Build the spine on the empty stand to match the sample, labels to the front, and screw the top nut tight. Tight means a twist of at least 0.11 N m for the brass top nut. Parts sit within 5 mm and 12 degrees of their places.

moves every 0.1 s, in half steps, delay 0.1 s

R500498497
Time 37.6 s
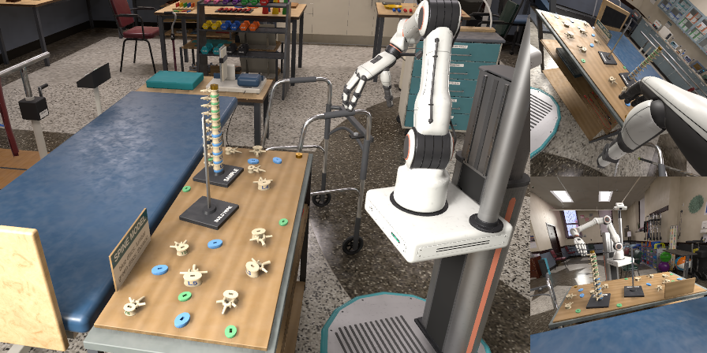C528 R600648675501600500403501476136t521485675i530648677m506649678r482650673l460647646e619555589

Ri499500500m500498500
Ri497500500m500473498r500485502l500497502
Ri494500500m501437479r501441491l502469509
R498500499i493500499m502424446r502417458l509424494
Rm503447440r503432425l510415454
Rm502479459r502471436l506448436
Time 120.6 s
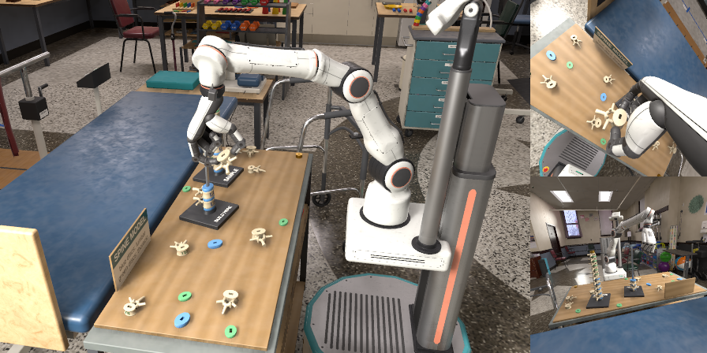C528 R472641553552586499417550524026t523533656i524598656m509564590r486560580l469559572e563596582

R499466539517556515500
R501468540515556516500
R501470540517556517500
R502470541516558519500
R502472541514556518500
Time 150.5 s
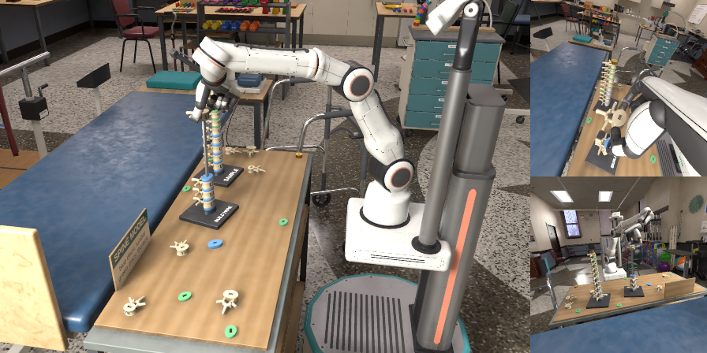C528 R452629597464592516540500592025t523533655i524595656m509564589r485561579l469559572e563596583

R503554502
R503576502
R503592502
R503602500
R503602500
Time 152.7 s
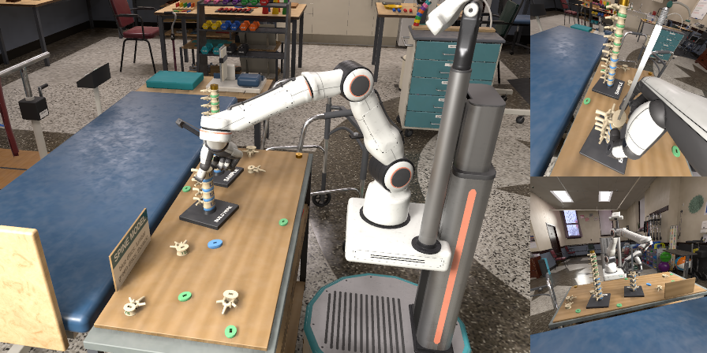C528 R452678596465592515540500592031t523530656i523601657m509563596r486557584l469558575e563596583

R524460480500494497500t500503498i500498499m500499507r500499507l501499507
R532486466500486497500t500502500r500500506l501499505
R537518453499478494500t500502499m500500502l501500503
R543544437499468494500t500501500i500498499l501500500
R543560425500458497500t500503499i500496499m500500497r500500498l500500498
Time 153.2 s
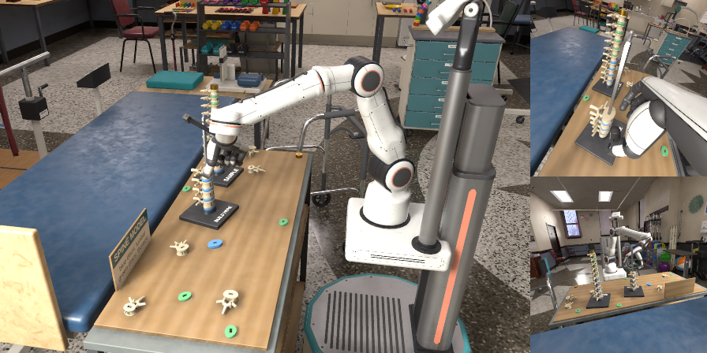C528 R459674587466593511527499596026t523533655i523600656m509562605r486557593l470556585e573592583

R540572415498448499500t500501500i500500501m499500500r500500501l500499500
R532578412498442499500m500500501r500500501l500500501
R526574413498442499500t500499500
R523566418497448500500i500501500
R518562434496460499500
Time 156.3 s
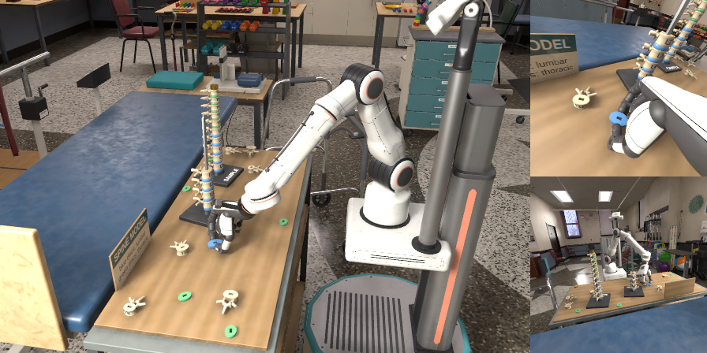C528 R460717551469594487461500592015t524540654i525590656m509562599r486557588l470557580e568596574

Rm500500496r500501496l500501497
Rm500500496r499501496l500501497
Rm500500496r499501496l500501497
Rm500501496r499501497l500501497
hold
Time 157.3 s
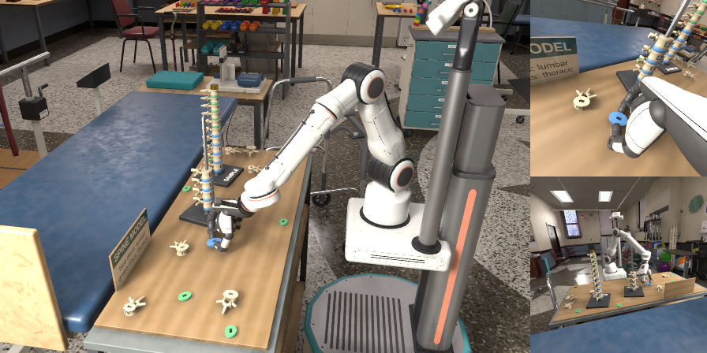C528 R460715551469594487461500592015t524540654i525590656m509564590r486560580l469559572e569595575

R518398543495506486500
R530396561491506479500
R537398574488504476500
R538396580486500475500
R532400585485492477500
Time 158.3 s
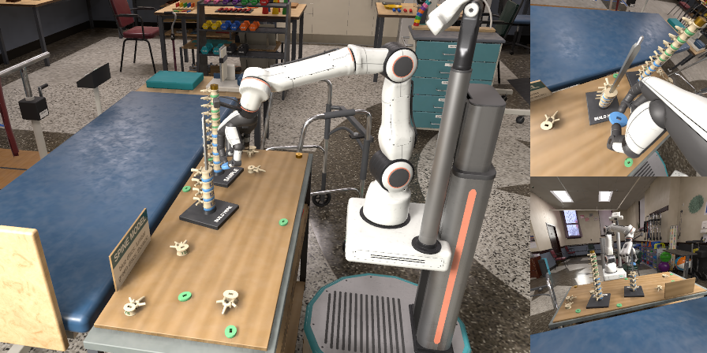C528 R471663586496595469455526585016t525540654i525590656m509564589r486561579l469559572e596586595

R471390570500456517500
R468384561502454524500
R467392548503458527500
R472404539504464528500
R476422527506470526500
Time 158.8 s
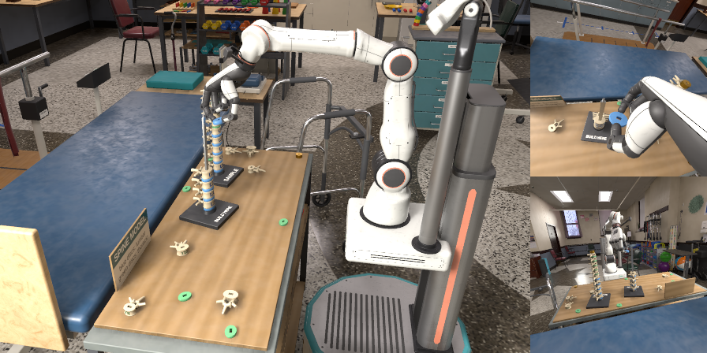C528 R462631605494594467419515557016t525540654i525590656m509564589r486561579l469559572e597586597

R479440515506476522500
R480466500505482516500
R483494483502490511500
R490508480
R497506488
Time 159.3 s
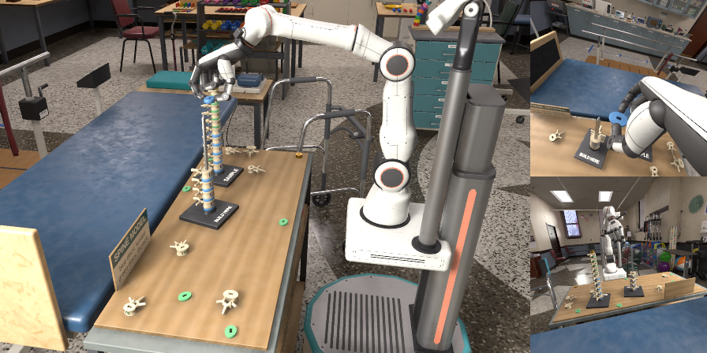C528 R456621606486594469409501542016t525540654i525590656m509564589r486561579l469559572e597586597

hold
hold
hold
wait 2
R503500500
hold
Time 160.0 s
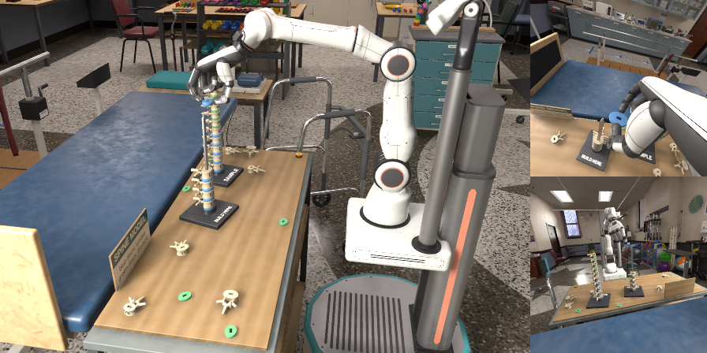C528 R456622605486594469409500543016t525540654i525590656m509564589r486561579l469559572e597586597

hold
hold
R499500492501500498500
R494500481
R490504470502498494500
R487506463500498493500
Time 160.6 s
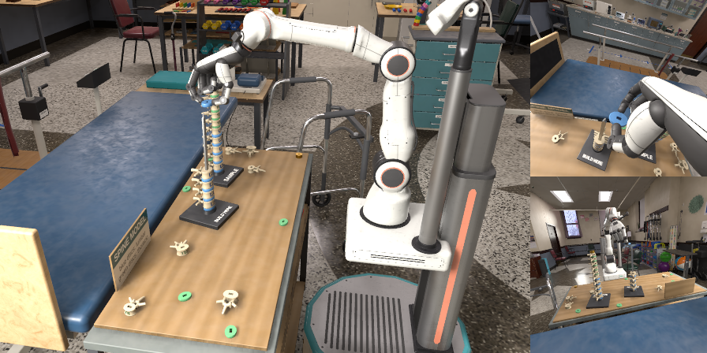C528 R455622602487594469409501542016t525540654i525590656m509564589r486561579l469559572e595586597

R488512469501498496500
R494514478
R499512492
R501510498
R502508501
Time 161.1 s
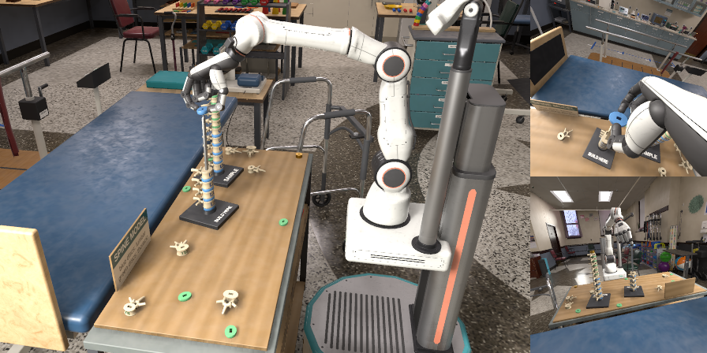C528 R452626596490595470409504541016t525540654i525590656m509564589r486561579l469559572e592586597

R502508501
hold
hold
hold
hold
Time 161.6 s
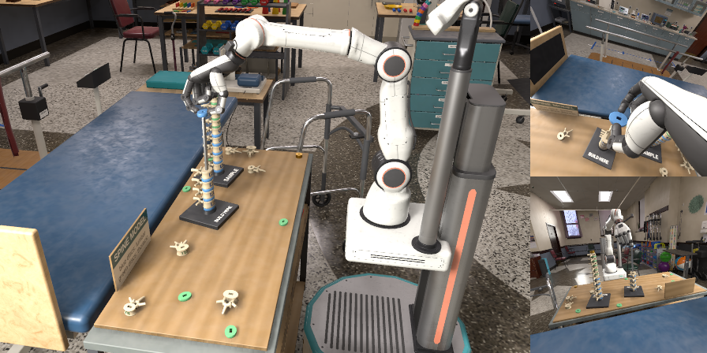C528 R452627596490595469409504541016t525540654i525590656m509564589r486561579l469559572e593586597

R502506501
R503514500
R503518500
R502518501
R502526501
R502536501
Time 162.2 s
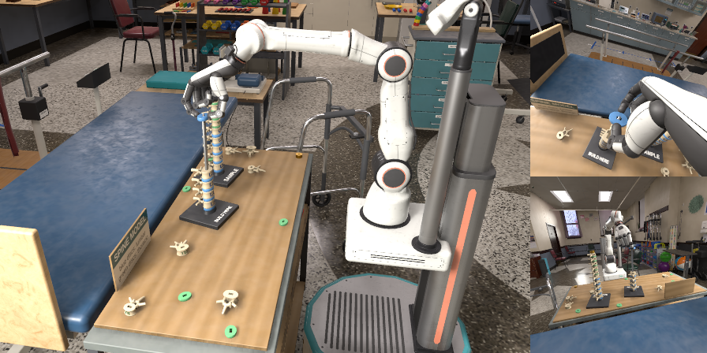C528 R452631596490595470409504541016t525540654i525590656m509564589r486561579l469559572e593586597

R502556501
R502576501
R503592500
R502598501
R502598501
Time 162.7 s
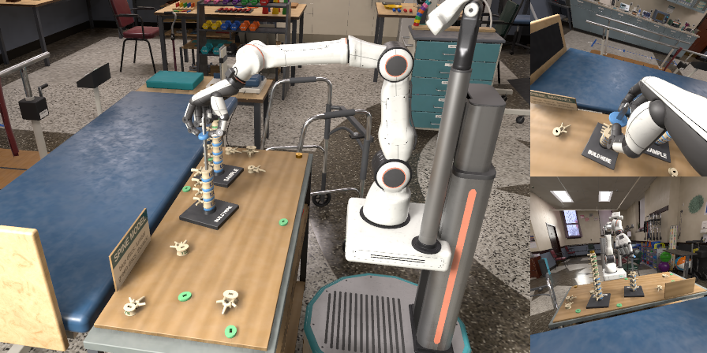C528 R452651596490595469409504541016t525540654i525590656m509564589r486561579l469559572e594586597

R502596501
R502576501
R503558502
R503534502500502500500
R502518501t500504499i500496499
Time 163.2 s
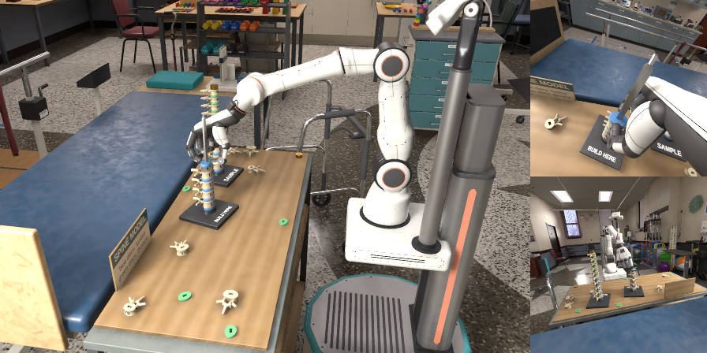C528 R452672596490595469409504541016t525540654i525590656m509564589r486561579l469559572e591586597

R503508500t500501500i500499500
Rt500499500i500501500
Rt500499500i500501500
Rt500498500i500502500
Rt500497500i500502500
Rt499494501i499507499m500499503r500499502l500499502
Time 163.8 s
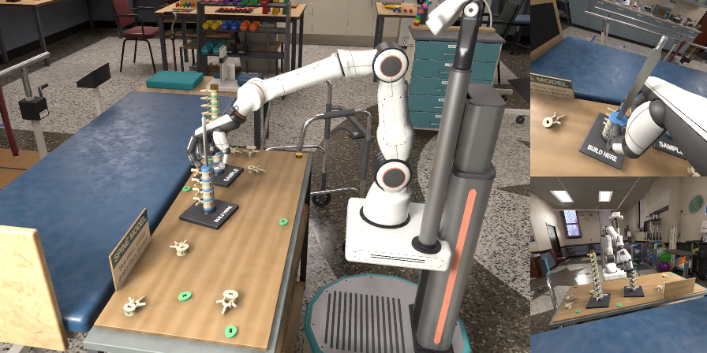C528 R452675596490595469409504541019t524538654i525592657m509564589r486561579l469559572e591587597

Rt499496500m500499508
Rt499499500i499504500m500499508r500497508l501497507
R502496501t500501500m500500509r500498505l501498504
R500482503m500499507r500496506l501498508
R500462507t500498500i500502500m500499507r500497505
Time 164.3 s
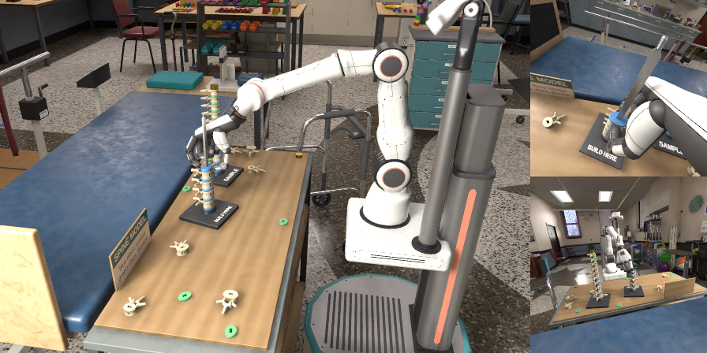C528 R452674596490595469409504541025t523534655i524599656m509563598r486558586l469556578e591587597

R505436524502498501500t499496502i499504502l501500505
R511414543504496501500r500500503
R516402559507494500500r500501502
R521400570510492503500l500500501
R523404576510492503500r500501502
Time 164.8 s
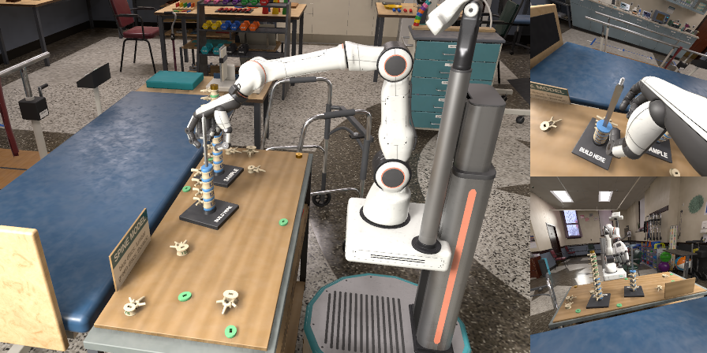C528 R454654606490596473408501539030t523531657i523603658m509562605r486556592l470556584e596586597

R527404582510490503500
R530408584510490503500
R532416588510494503500
R534424596510496503500
R532434602509498501500
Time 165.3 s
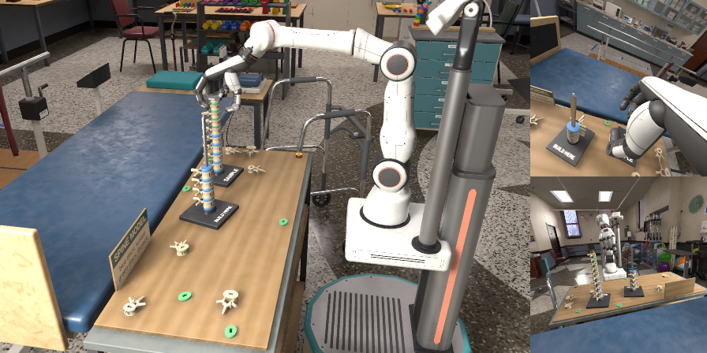C528 R462630629488598481405495532031t523531657i523603658m509562605r486557594l470556585e598586598

R530448608507500500500
R528464614506502499500
R529480620504504498500
R526496623
R524520619499500494500
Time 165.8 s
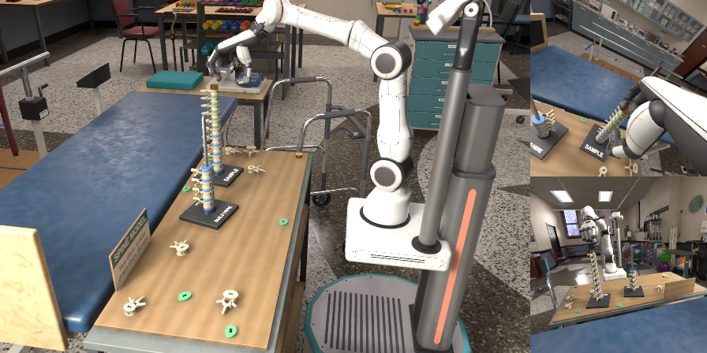C528 R469619657488598486406493532031t523531657i523603658m509562605r486557594l470556585e593587603

R522542615496498492500
R518566607493494492500
R516582596491490491500
R514594587490488493500
R511596580491488496500
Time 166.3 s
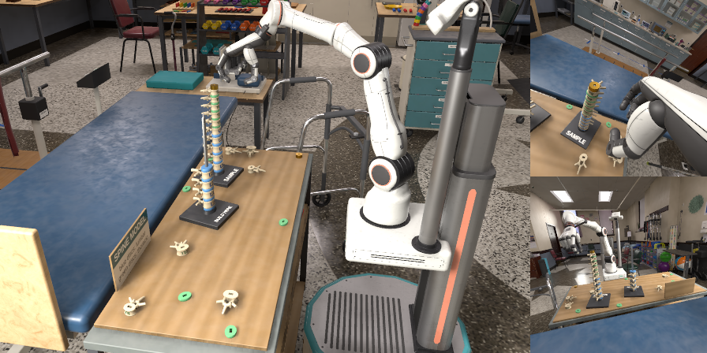C528 R476633687495598481404501528031t523531657i523603658m509562605r486557594l470556585e581592620

R511598577492488497500
R513600577491488499500
R517602575493488500500
R520600571493488502500
R522602568495490504500
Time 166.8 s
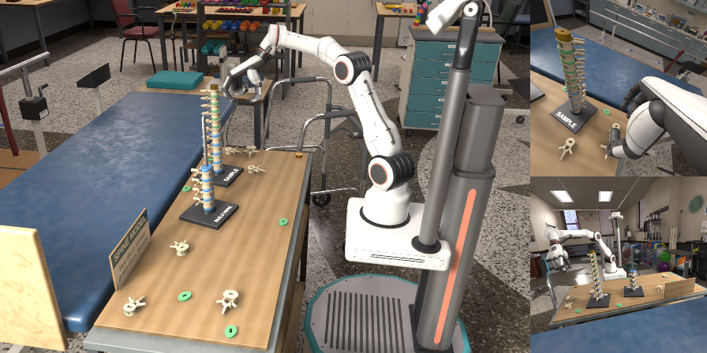C528 R480663709501596471401505514031t523531657i523603658m509562605r486557594l470556585e571608645

R524604565496492505500
R526606559496492505500
R528604553496492505500
R523592536498496506500
R519578521499498504500
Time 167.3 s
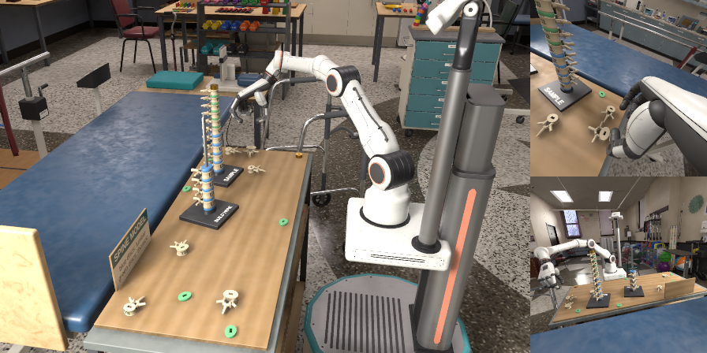C528 R486691726500594466400502506031t523531657i523603658m509562605r486557594l470556585e569623660

R510558503500498503500
R505540494
R503520492
hold
R501496498
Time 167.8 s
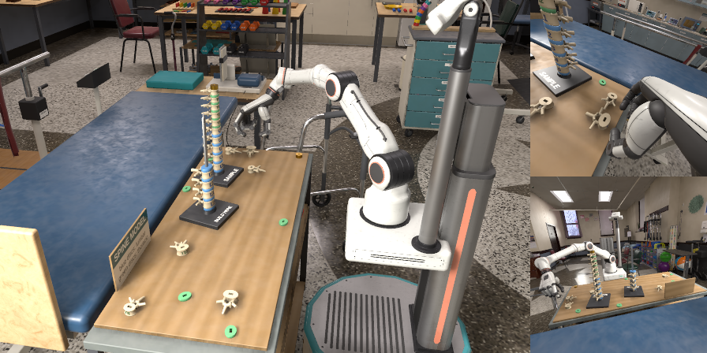C528 R488704726498594465400500504030t523531657i523603658m509562605r486557594l470556585e569625661

hold
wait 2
R501496496
hold
R501496496
hold
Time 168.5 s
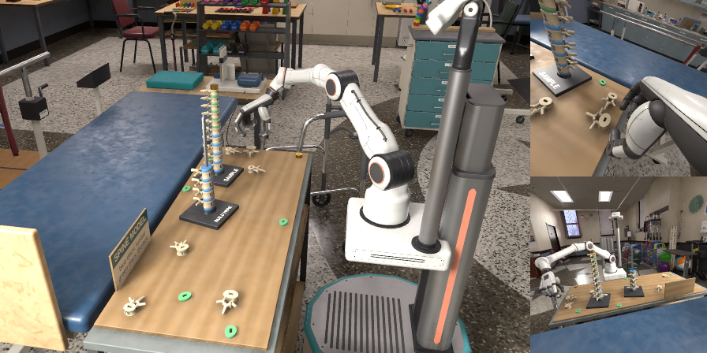C528 R488703726498594466400500504030t523531657i523603658m509562605r486557594l470556585e569625661

hold
hold
R498500489
R497506478
R495518466
R495528462
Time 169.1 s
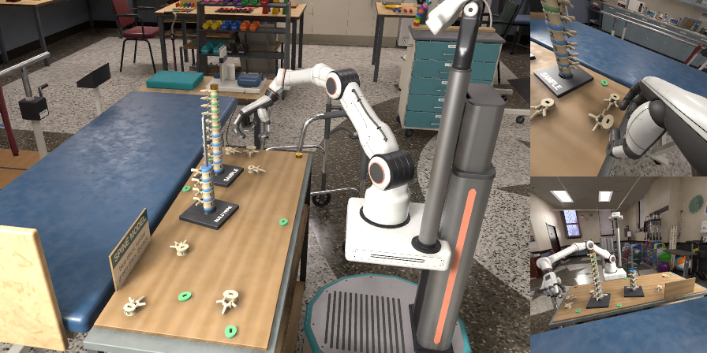C528 R487705723498594466400500504030t523531657i523603658m509562605r486557594l470556585e569623660

R495540469
R499544482
R501538491
R501524496t501503498i501497498
R501508498t501505498i501495498
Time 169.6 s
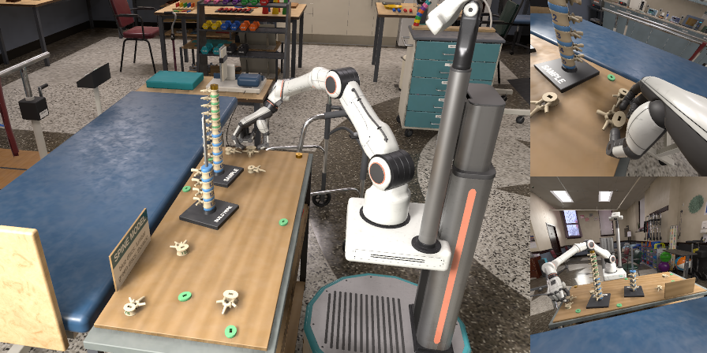C528 R486716718498594466400500504029t523531656i523602658m509562605r486557594l470556585e568622658

R501502498
Ri500495500
Rt499497501i500495500
Rt499498501i500499499
Rt500502500i500498498m500500497r499501497l501500497
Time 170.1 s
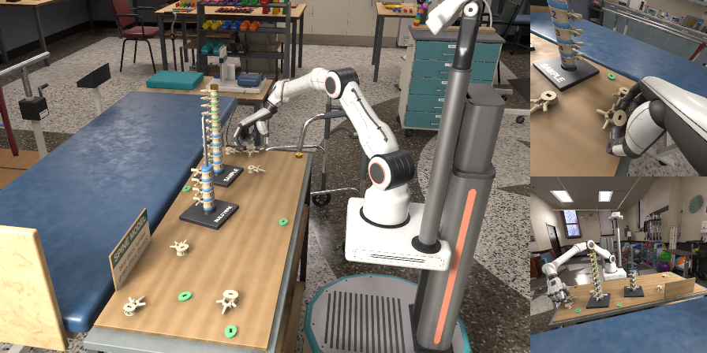C528 R486716718498594466400500504025t523532656i524596657m509562605r486557594l470556585e568622658

Rt501506499i501497498m500499495r500500496
Rr500500496l501501496
Rt501507497i501494499m500500495r500500496l501501496
Rm500500495r500500496
R501496498m500500496r500501496l500501497
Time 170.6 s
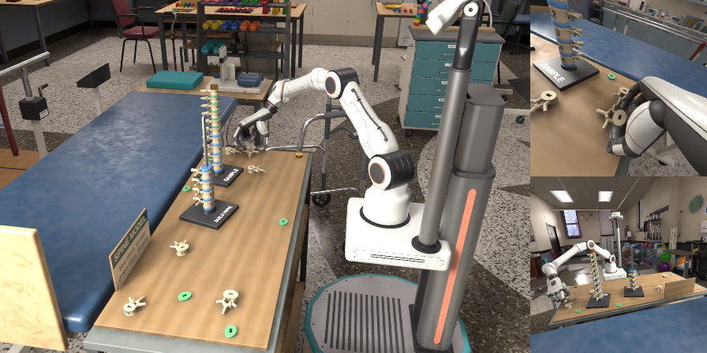C528 R486716718498594466400500504022t523535655i524596656m509562597r486557587l470557579e568622658

R501480498m500500496r500501496l500501497
R499460494498502499500m500500496r499501496l500501497
R496430482498502493500m500500496r499501496l500501497
R490410466496504485500m500501497l500501497
R484398447495510476500
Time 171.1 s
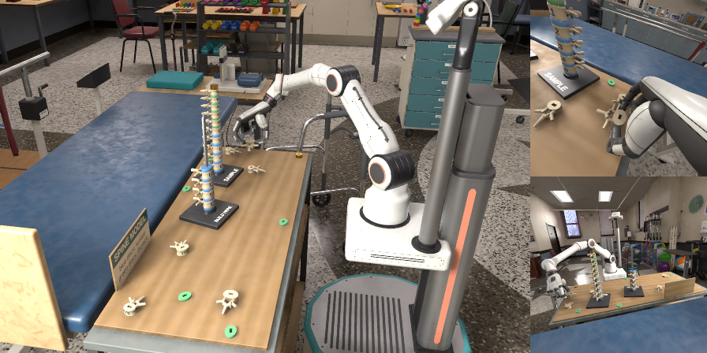C528 R486706716501593464400503506022t524535654i524596656m509562592r486558582l469559574e569619656

R479396430494518468500m500502498r500502498l500501498
R481398421495524462500
R482400415498528459500
R486402413501534461500r499502499
R489400413505540462500
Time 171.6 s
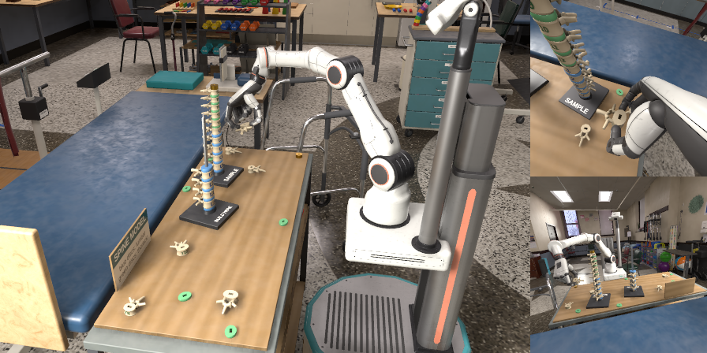C528 R481677694522588458412537530023t524535654i524596656m509564589r486560580l469560572e567605637

R496400413512544464500
R501402414515546466500
R503402411518550469500
R506406410522552474500
R504412406524554480500
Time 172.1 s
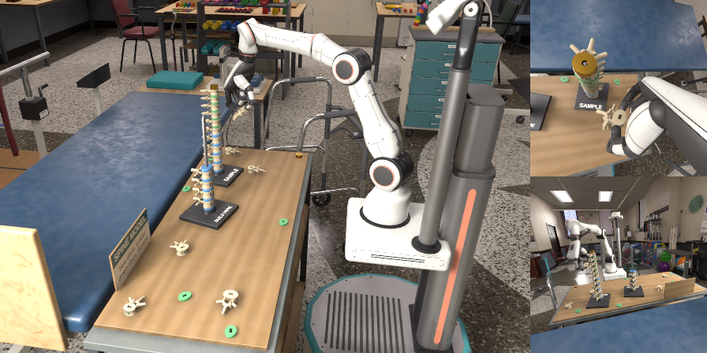C528 R481651671527587459449549571023t524535654i524596656m509564589r485561579l469560572e570595619

R501418404525554486500
R493424398528554493500
R486428391530552497500
R483440384528548503500
R479448376529546508500
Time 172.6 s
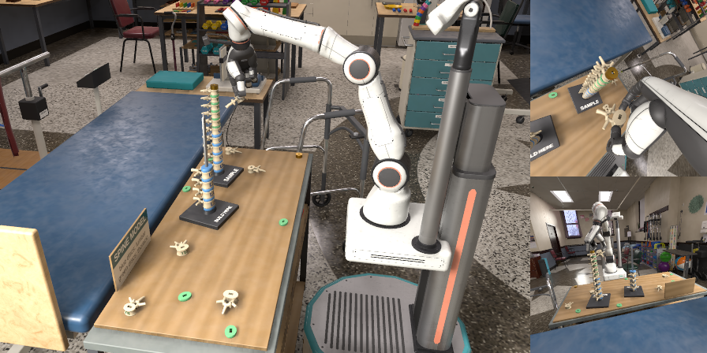C528 R478632647513595472490530595023t524535654i524596656m509564589r485561579l469560572e573592606

R480456374528542513500
R481462370527538514500
R485470371523534519500
R488474370522532524500
R491478380518528526500
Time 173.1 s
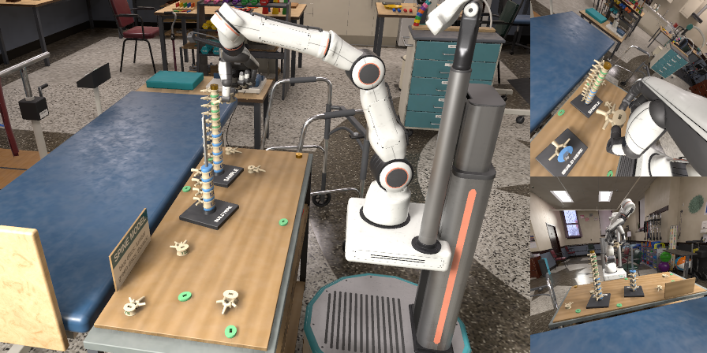C528 R471621611487599500527504596023t524535654i524596656m509564589r485561579l469560572e573591591

R493484391516522526500
R491492414511518523500
R488502442507512518500
R480510473503506510500
R479514495501502506500
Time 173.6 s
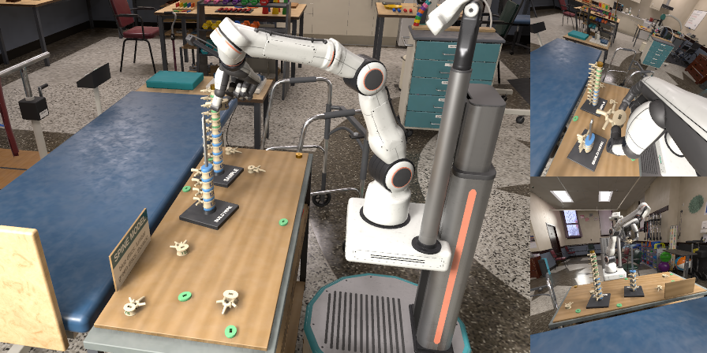C528 R466620592469594514541499591023t524535654i524596656m509564589r485561579l469560572e570593584

R485510504499500502500
hold
hold
hold
hold
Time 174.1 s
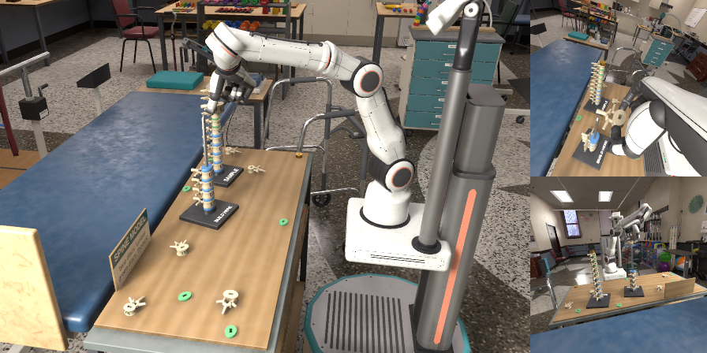C528 R464621592469594514541500591023t524535654i524596656m509564589r485561579l469560572e569594583

hold
R504498505
R505498506
R504498505
hold
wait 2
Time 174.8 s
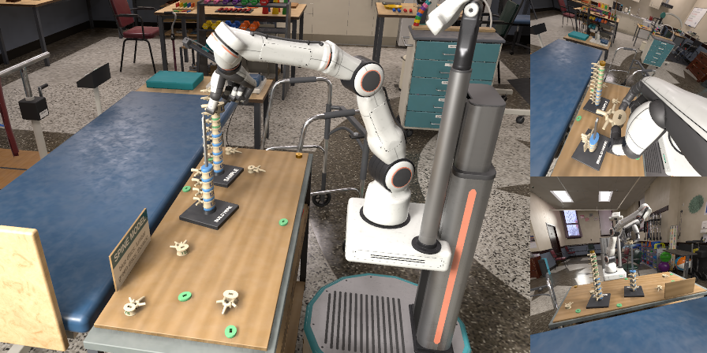C528 R464621593469594514540500591023t524535654i524596656m509564589r485561579l469560572e569593584

R494498505502500501500
R482498507503500502500
R469502512506500502500
R459502515509500504500
R458504514
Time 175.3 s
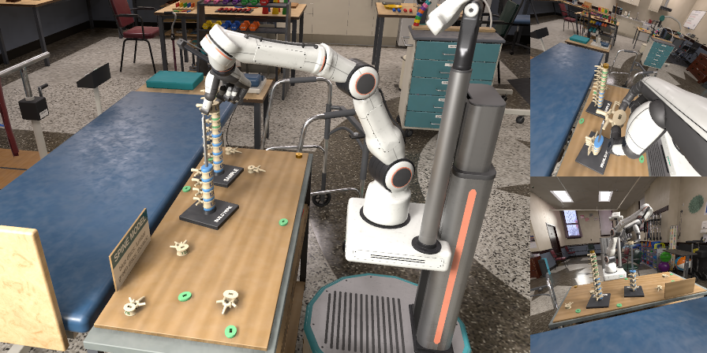C528 R458622595467593518541496591023t524535654i524596656m509564589r485561579l469560572e564596582

R465506511
R479508509
R492508504
R500506503
R503508502
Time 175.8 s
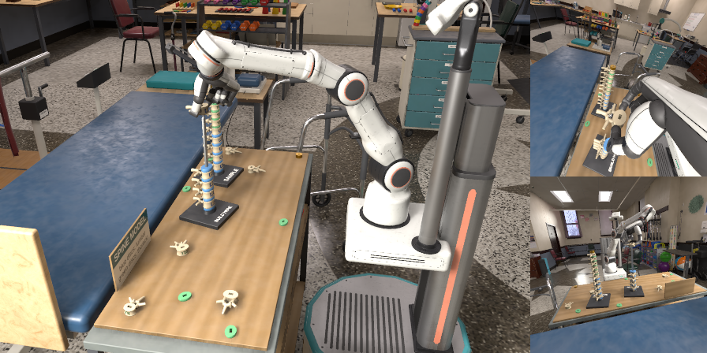C528 R452624596467592519541496591023t524535654i524596656m509564589r485561579l469560572e559599582

R503508502
R503506500
Rt502505499i501493498
R503500502
hold
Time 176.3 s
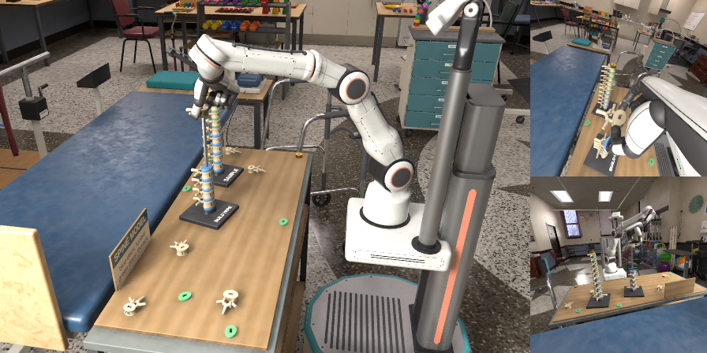C528 R452626596467592519540496591023t525535655i524595656m509564589r485561579l469560572e560598582

hold
R503504502
R503514502
R502520501
R502524501
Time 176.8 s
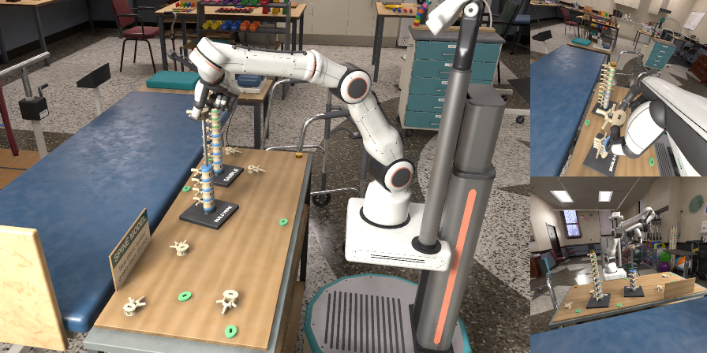C528 R452629596466592519541496591023t525535655i524595656m509564589r485561579l469560572e561598582

R502540501
R502562501
R502582501
R502598501
R502602501
